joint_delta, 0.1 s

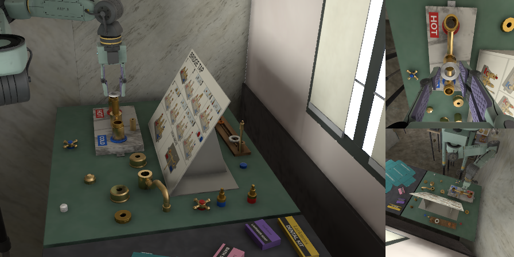R joints -104 107 76 130 -112 -90 62, 509 203 910, 0 0 -100, 100 1 0, 37. Torso joints 613. Base. Camera 427 -1116 1456, 22 86 -46, 97 -24 2

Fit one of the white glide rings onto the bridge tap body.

R501497506503506503499495 B500500500
